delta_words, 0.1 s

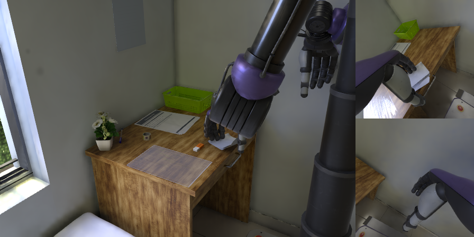R 546 429 1271, 0 100 0, 52 0 86, 118, tips 16 -21 214, 37 123 219, 7 123 219, -22 124 213, -48 128 191. L 218 667 1230, 3 100 -2, 50 -4 -87, 122, tips 20 1 217, 37 -148 219, 7 -148 219, -22 -151 213, -48 -154 191. Camera 1445, -1 41 91, 100 2 0

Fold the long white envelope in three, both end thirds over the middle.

R right 0 tipaway 0t500500500i500501500m500500500l500500500 L left 4 up 3 away 10 tipnear 5 tipright 3 open 2t500501500i500498500m500498500r500500500l500500500
